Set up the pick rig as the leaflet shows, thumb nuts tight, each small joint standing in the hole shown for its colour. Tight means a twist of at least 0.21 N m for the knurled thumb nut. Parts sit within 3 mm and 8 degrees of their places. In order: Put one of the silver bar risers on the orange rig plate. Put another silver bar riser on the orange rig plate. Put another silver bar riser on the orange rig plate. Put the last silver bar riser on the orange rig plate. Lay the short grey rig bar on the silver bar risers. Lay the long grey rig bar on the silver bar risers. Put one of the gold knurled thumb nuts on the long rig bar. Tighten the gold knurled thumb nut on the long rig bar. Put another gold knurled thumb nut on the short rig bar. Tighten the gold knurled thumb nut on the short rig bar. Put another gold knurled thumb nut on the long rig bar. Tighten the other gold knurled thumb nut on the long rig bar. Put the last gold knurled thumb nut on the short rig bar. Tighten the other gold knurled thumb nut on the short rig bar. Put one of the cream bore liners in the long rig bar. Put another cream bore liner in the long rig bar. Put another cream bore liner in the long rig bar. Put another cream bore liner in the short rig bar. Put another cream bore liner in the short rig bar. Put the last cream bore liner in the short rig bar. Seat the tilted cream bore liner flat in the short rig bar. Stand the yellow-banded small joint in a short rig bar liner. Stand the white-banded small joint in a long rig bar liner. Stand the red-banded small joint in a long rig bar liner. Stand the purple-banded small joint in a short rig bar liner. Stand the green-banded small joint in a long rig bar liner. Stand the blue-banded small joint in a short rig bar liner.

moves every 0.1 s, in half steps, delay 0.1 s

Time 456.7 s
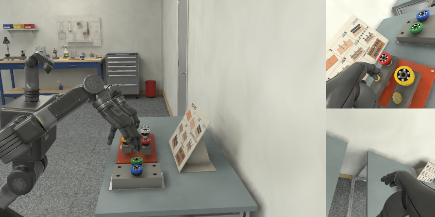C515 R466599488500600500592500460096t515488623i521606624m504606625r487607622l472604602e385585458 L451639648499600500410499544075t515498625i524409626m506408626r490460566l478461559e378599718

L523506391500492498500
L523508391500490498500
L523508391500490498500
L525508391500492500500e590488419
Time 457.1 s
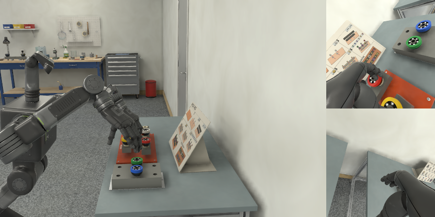C515 R466598488500600500592500460096t515488623i521606624m504606625r487607622l472604602e385585458 L456641625500600500407500538075t515498625i524409626m506408626r490460566l478461559e398598705

L523506391500492500500
L523506389500492498500
L523508391500490498500
L524506393500490498500e561496398
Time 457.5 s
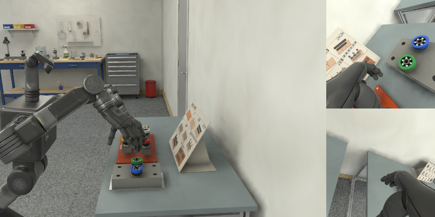C515 R466599488500600500592500460096t515488623i521606624m504606625r487607622l472604602e385585458 L461643605499600500406499533075t515498625i524409626m506408626r490460566l478461559e411597691

L523506402500492500500e550496402
L518504415500494500500e538498413
L513504434498494498500e525500432
L508500456
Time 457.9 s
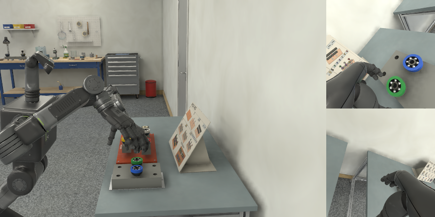C515 R466599488500600500592500460096t515488623i521606624m504606625r487607622l472604602e385585458 L466645584499600500404499527075t515498625i524409626m506408626r490460566l478461559e423596668

L504500477500498498500
L500498492
hold
hold
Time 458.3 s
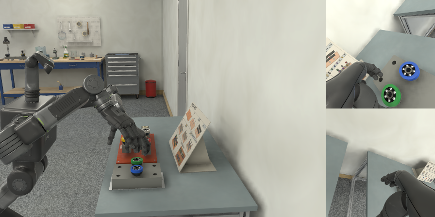C515 R466599488500600500592500460096t515488623i521606624m504606625r487607622l472604602e385585458 L467645580500600500403500526075t515498625i524409626m506408626r490460566l478461559e424596665

hold
hold
hold
L497498505
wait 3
L498504502
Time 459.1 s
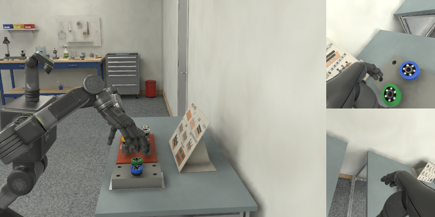C515 R466599488500600500592500460096t515488623i521606624m504606625r487607622l472604602e385585458 L467645581500600500403500526075t515498625i524409626m506408626r490460566l478461559e424596665

L498512502
L496524503
L496534503
L498540502
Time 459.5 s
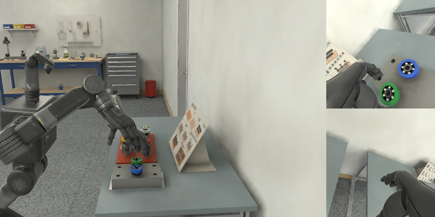C515 R466599488500600500592500460096t515488623i521606624m504606625r487607622l472604602e385585458 L467650581500600500403500526075t515498625i524409626m506408626r490460566l478461559e424599665

L498540502t500498500i500502500m500502500
L498528502t500493500i500508500m500508500
L498516500t500489500i500511500m500512500
L498506500t500489500i500511500m500512500
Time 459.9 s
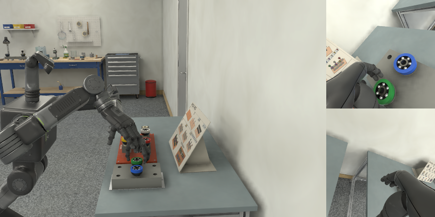C515 R466599488500600500592500460096t515488623i521606624m504606625r487607622l472604602e385585458 L467656581500600500403500526066t515494625i524414626m506413626r490460566l478461559e424603665

Lt500490500i500512500m500512500
L498498502t500490500i500510500m500506500
Lt500498500i499502500m500503499
L496498503t501487498i499504499m500506497r500499498l501500498
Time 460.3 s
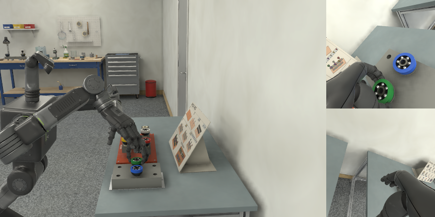C515 R466599488500600500592500460096t515488623i521606624m504606625r487607622l472604602e385585458 L467657581500600500403500526050t515488625i525423626m506422626r490460566l478461559e424603665

Lt501477496i498509498m500511496r500500497
L496496503t501474495i498512498m500513496r500500497l501500497
L498488502t501473494i498515497m500516496r500500497
L498474502r500500497l500500498
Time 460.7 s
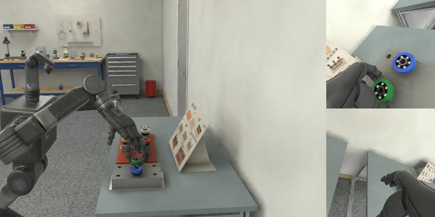C515 R466599488500600500592500460096t515488623i521606624m504606625r487607622l472604602e385585458 L467657581500600500403500526048t515486624i524422626m506422625r490460563l479461557e424603665

L498450500r500500497l500500498e500470498
L498428500m500515496r500500497l500500498e498458498
L499406504e496448499
L502392512r500499497l500499498e493448505
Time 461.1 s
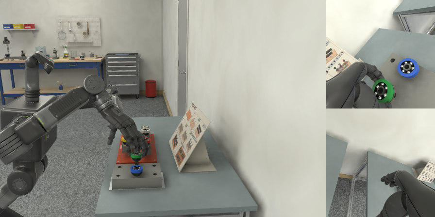C515 R466598488500600500592500460096t515488623i521606624m504606625r487607622l472604602e385585458 L467647581500600500403500526048t515486624i524423625m506423625r490460560l479460554e424598665

L513394532e487450519
L521406553e482460534
L532434577r499499499l500499498e478480551
L537462595e475496560
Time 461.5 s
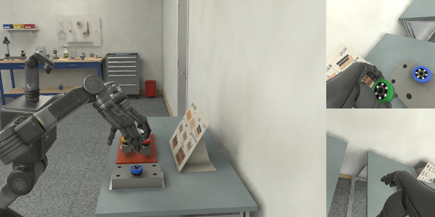C515 R466599488500600500592500460096t515488623i521606624m504606625r487607622l472604602e385585458 L471626591500600500403500526048t515486624i524423625m506423625r490459557l479459552e420588672

L543482604e472506565
L541492604r500499499e473510558
L541496606e471512557
L539496604
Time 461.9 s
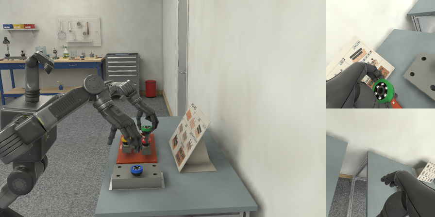C515 R466599488500600500592500460096t515488623i521606624m504606625r487607622l472604602e385585458 L479624609500600500403500526048t515486624i524423625m506423625r490458556l478459551e416589682

L535496605
L529494606
L524494609
L516496613e462506546
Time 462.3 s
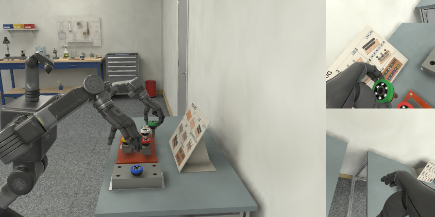C515 R466599488500600500592500460096t515488623i521606624m504606625r487607622l472604602e384585458 L487624634500600500403500526048t515486624i524423625m506423625r490458556l478459551e408593694

L508496615
L500492614
L490496612
L483494611
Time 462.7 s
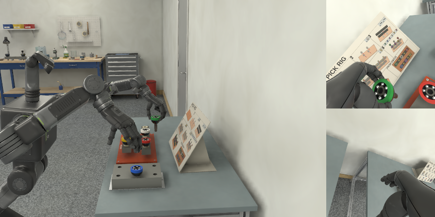C515 R466599488500600500592500460096t515488623i521606624m504606625r487607622l472604602e384585458 L488624657500600500403500526048t515486624i524423625m506423625r490458556l478459551e399595704

L475496609
L468494606e443508542
L460496608e441504540
L458494604e440504536
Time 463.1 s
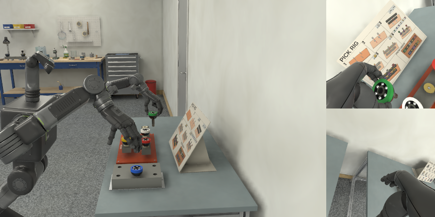C515 R466599489500600500592500460096t515488623i521606624m504606625r487607622l472604602e385585458 L483624677500600500403500526048t515486624i524423625m506423625r490458556l478459551e391597710

L457494602
L455498603
L457504600
L459514594
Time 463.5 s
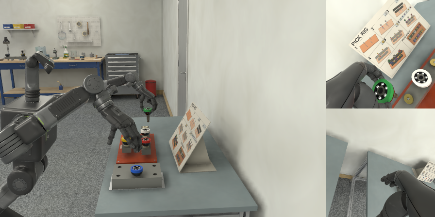C515 R466598489500600500592500460096t515488623i521606624m504606625r487607622l472604602e385585458 L473625701500600500403500526048t515486624i524423625m506423625r490458556l478459551e377599718

L471532569
L480546541
L491540516
L495524505
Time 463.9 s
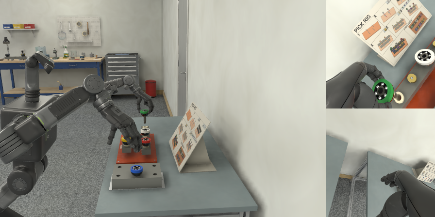C515 R466598489500600500592500460096t515488623i521606624m504606625r487607622l472604602e385585458 L469633712500600500403500526048t515486624i524423625m506423625r490458556l478459551e372602721

L498508498
hold
hold
hold
hold
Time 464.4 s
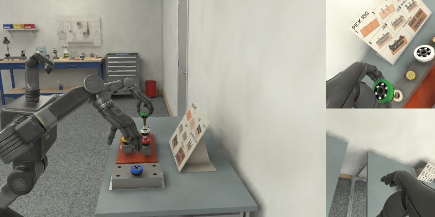C515 R466598489500600500592500460096t515488623i521606624m504606625r487607622l472604602e385585458 L469636712500600500403500526048t515486624i524423625m506423625r490458556l478459551e370603721

hold
L499494496
L499492494
hold
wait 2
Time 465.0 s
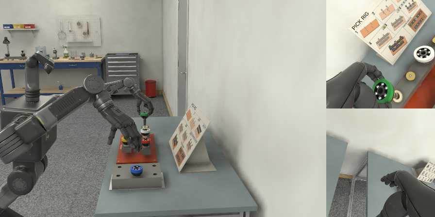C515 R466598489500600500592500460096t515488623i521606624m504606625r487607622l472604602e385585458 L469635712500600500403500526048t515486624i524423625m506423625r490458556l478459551e371603721

L498496498
L500500498
L500504498
L500506498
L498506498
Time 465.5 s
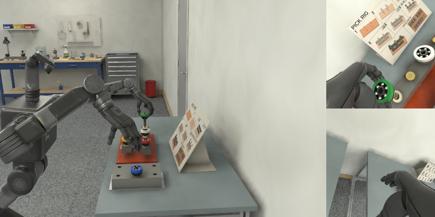C515 R466598489500600500592500460096t515488623i521606624m504606625r487607622l472604602e385585458 L469637711500600500403500526048t515486624i524423625m506423625r490458556l478459551e371603721

L498506498
L498506498
L498506498
L498506498e496496501
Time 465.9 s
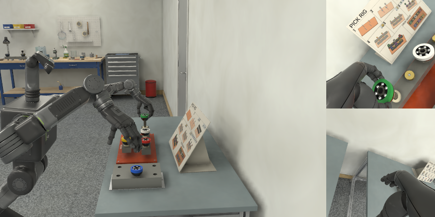C515 R466598489500600500592500460096t515488623i521606624m504606625r487607622l472604602e385585458 L469639711500600500403500526048t515486624i524423625m506423625r490458556l478459551e370604721

L498506498
L498504498
L498506498
L498506498
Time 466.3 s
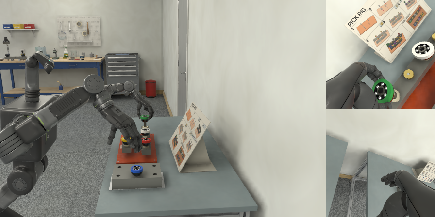C515 R466598489500600500592500460096t515488623i521606624m504606625r487607622l472604602e385585458 L469642711500600500403500526048t515486624i524423625m506423625r490458556l478459551e370604721

L498506498
L498506498
L498506500
L498506500
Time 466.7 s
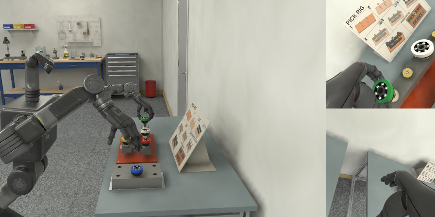C515 R466598489500600500592500460096t515488623i521606624m504606625r487607622l472604602e385585458 L469644711500600500403500526048t515486624i524423625m506423625r490458556l478459551e370604721

L498504498
L498504498
L498506498
L498506498
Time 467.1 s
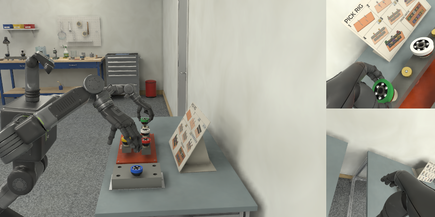C515 R466598489500600500592500460096t515488623i521606624m504606625r487607622l472604602e385585458 L469646711500600500403500526048t515486624i524423625m506423625r490458556l478459551e369605721

L498506498
L498506498
L498506498
L498508498t500478496i499511498m500511497r500499500
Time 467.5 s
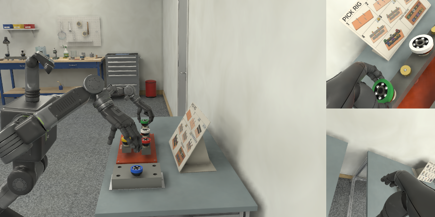C515 R466598489500600500592500460096t515488623i521606624m504606625r487607622l472604602e385585458 L469649711500600500403500526048t515486624i524423625m506423625r490458556l478459551e369606721

L498506498t500492499i500504499m500504499
L498502498t500501500i500499500m500499500r500501500
Lt500501500m500499500r500501500
Lt500501500i500498500m500498500
Lt500502500i500498500m500498500
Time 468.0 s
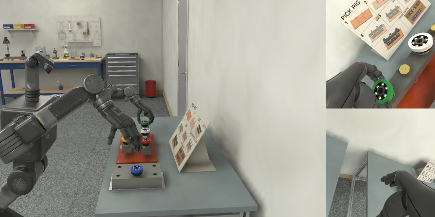C515 R466598489500600500592500460096t515488623i521606624m504606625r487607622l472604602e385585458 L469650711500600500403500526052t515488624i524422625m505421626r490458556l478459551e369606721

Lt500504500i500495500m500495500r500500501l500500501
Lt500507500i499492500m500492500r500500503l500501503
Lt500505500m501494500r500501503
L500500500t500502500r500501507l501502506
Li500499500l500500504
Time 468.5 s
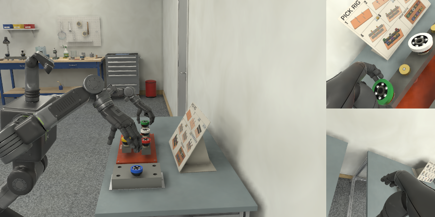C515 R466598489500600500592500460096t515488623i521606624m504606625r487607622l472604602e385585458 L469650711500600500403500526066t515495624i523413625m506413626r490459559l478460554e369606721

Ll500500502
Lr500500502l500500502
Lr500500502
hold
L496492501l501500501
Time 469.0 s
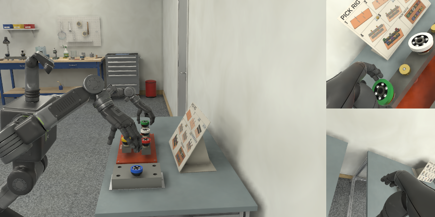C515 R466598489500600500592500460096t515488623i521606624m504606625r487607622l472604602e385585458 L469651711500600500403500526066t515494624i523413625m506413626r490459565l478461558e369606721

L496484501500500498500
L498466498t500504500i500496500m500496500
L499444494l500500501
L499436474t500503500
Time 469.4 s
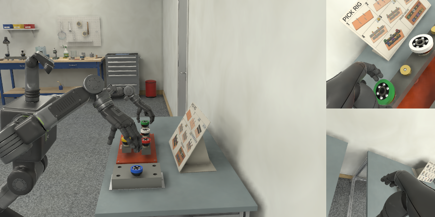C515 R466598489500600500592500460096t515488623i521606624m504606625r487607622l472604602e385585458 L469646711501600500403501526070t515496624i524411625m506411626r490459566l479461559e369605721

L498448437
L498470407e511486496
L499490390
L497500384
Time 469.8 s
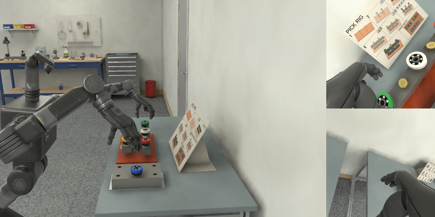C515 R466598489500600500592500460096t515488623i521606624m504606625r487607622l472604602e384584458 L469638698501600500403501526074t515498624i524409625m506409626r490459566l479461560e371602720

L497508384
L497504384
L498502386500500500500e545494481
L498502386e552490475
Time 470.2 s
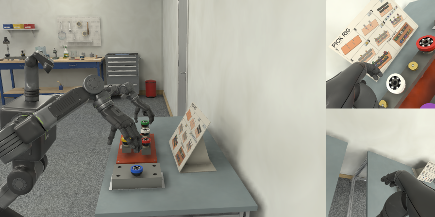C515 R466599489500600500592500460096t515488623i521606624m504606625r487607622l472604602e384584458 L469639676501600500403501526074t515498624i524409625m506409626r490459566l479461560e377603718

L497504384e557494470
L497504384e560494466
L495506385
L496504387
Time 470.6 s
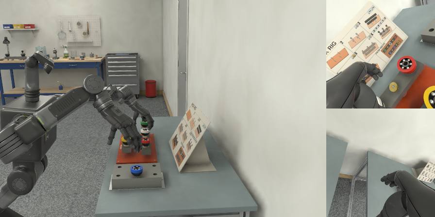C515 R466598488500600500592500460096t515488623i521606624m504606625r487607622l472604602e385585458 L469640653500600500403500526074t515498624i524409625m506409626r490459566l479461560e388601713

L498502388
L498502386
L496504387
L496504387e563492428
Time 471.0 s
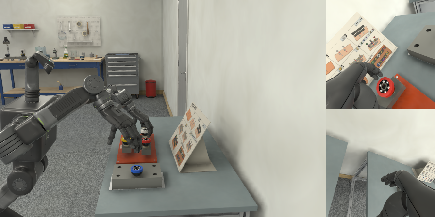C515 R466599488500600500592500460096t515488623i521606624m504606625r487607622l472604602e385585458 L469641626500600500403500526074t515498624i524409625m506409626r490459566l479461560e406601698

L498504386e563490416
L498502386e558492413
L496504387e553498408
L496504389e546498405
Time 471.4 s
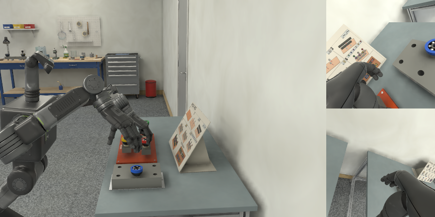C515 R466599488500600500592500460096t515488623i521606624m504606625r487607622l472604602e385585458 L469642602500600500403500526074t515498624i524409625m506409626r490459566l479461560e418600680

L496504389e541498400
L496504389e535500397
L498504388e528500393
L498502396e519500398
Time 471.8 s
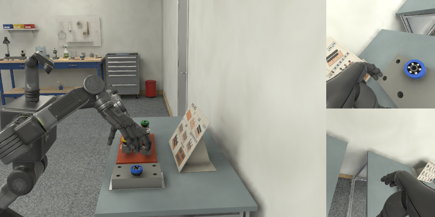C515 R466599488500600500592500460096t515488623i521606624m504606625r487607622l472604602e385585458 L469644581500600500403500526074t515498624i524409625m506409626r490459566l479461560e424599665

L497502411e511502412
L497500433e506502429
L497500456e503500453
L498498478
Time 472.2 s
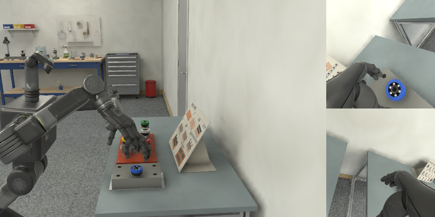C515 R466599488500600500592500460096t515488623i521606624m504606625r487607622l472604602e385585458 L469645561500600501403500526074t515498624i524409625m506409626r490459566l479461560e427599644

hold
L498498500
hold
hold
hold
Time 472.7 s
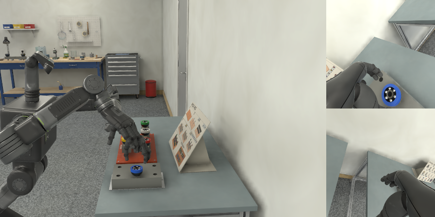C515 R466599488500600500592500460096t515488623i521606624m504606625r487607622l472604602e385585458 L469645559500600500403500526074t515498624i524409625m506409626r490459566l479461560e427599643

hold
L497496505
hold
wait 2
L498504502
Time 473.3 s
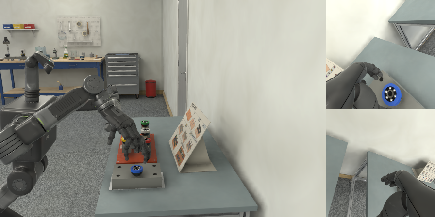C515 R466599488500600500592500460096t515488623i521606624m504606625r487607622l472604602e385585458 L469645559500600500403500526074t515498624i524409625m506409626r490459566l479461560e427599644

L498512502
L498526502
L498534500
L498540502
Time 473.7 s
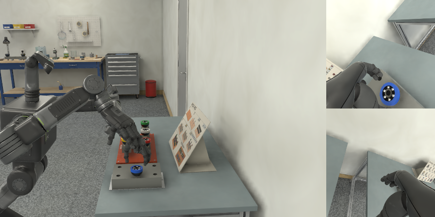C515 R466599488500600500592500460096t515488623i521606624m504606625r487607622l472604602e385585458 L469649559500600500403500526074t515498624i524409625m506409626r490459566l479461560e427601644

L496538503t500497500i500503500m500503500
L498530502t500492500i500509500m500508500
L498518500t500488500i500512500m500512500
L498506500t500489500i500512500m500512500
